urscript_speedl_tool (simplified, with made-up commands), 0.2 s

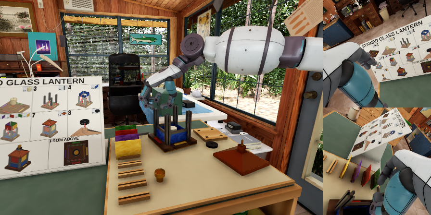R -18 167 601, -8 100 2, -100 -8 -4, 9, tips 24 37 133, 26 79 135, 9 54 92. L -364 -37 259, 0 100 0, 57 0 -82, 119, tips 22 14 152, 30 -130 154, 6 -130 154. Base. Camera 311, 0 26 97, 100 0 0

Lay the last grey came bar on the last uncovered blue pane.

right: speedl(in_tool([-0.050, 0.050, -0.026, 0.04, -0.04, 0.69]), a=5)
right: rq_move(235)
right: set_thumb([0.000, 0.000, 0.000])
right: set_index([0.000, 0.000, 0.000])
right: set_middle([0.000, 0.000, 0.000])
left: speedl(in_tool([0.000, 0.000, 0.000, 0.00, 0.00, 0.00]), a=5)
left: rq_move(0)
left: set_thumb([0.000, 0.000, 0.000])
left: set_index([0.000, 0.000, 0.000])
left: set_middle([0.000, 0.000, 0.000])
set_base([0.000, 0.000, 0.00])
